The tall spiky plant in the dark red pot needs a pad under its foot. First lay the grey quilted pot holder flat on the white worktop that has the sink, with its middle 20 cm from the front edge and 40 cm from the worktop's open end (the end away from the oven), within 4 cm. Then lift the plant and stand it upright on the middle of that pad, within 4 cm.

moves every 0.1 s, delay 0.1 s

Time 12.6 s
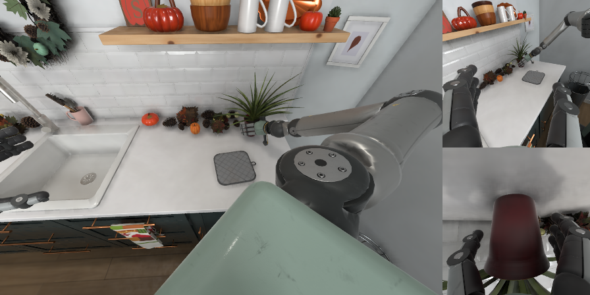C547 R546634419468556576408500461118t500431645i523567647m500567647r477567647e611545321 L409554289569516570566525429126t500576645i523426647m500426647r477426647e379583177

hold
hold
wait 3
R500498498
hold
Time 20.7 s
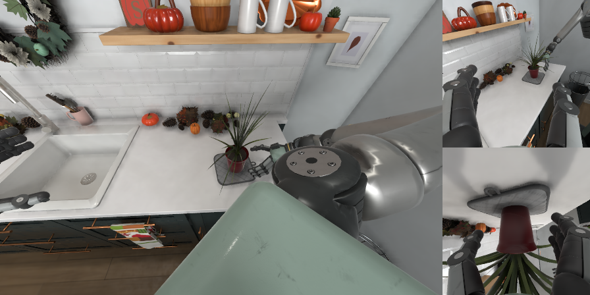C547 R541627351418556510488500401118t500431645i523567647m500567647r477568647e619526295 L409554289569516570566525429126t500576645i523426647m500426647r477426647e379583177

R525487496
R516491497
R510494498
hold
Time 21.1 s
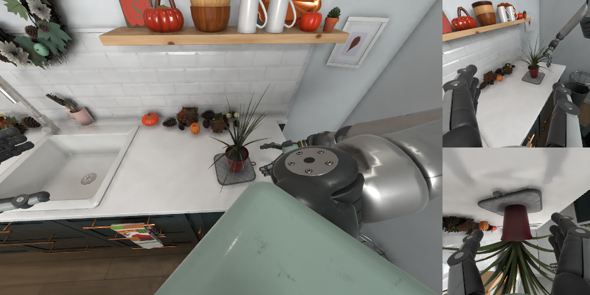C547 R548624350418556510488500401118t500431645i523567647m500567647r477568647e619522291 L409554289569516570566525429126t500576645i523426647m500426647r477426647e379583177

hold
R500499498
hold
hold
hold
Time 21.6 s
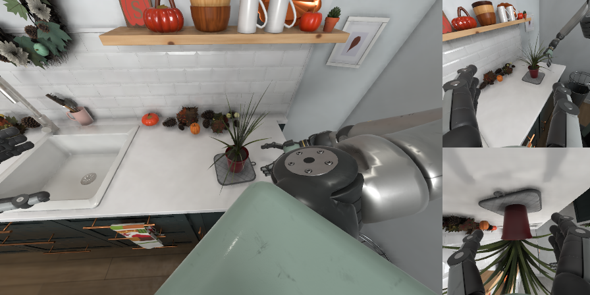C547 R549623350418556510488500401118t500431645i523567647m500567647r477568647e619522290 L409554289569516570566525429126t500576645i523426647m500426647r477426647e379583177

hold
hold
hold
hold
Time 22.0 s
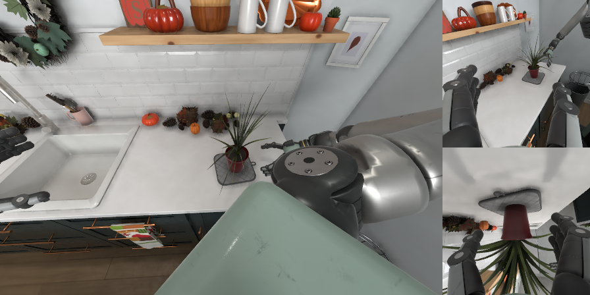C547 R549623350418556510488500401118t500431645i523567647m500567647r477568647e619522290 L409554289569516570566525429126t500576645i523426647m500426647r477426647e379583177

hold
hold
hold
hold
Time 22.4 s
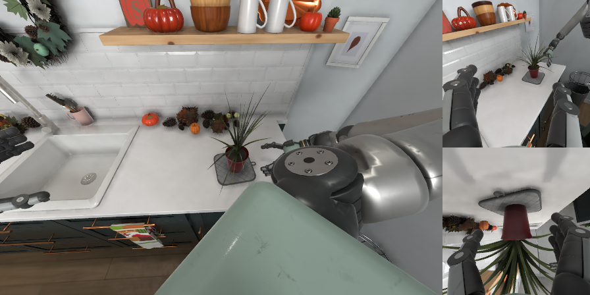C547 R549623350418556510488500401118t500431645i523567647m500567647r477568647e619522290 L409554289569516570566525429126t500576645i523426647m500426647r477426647e379583177

done
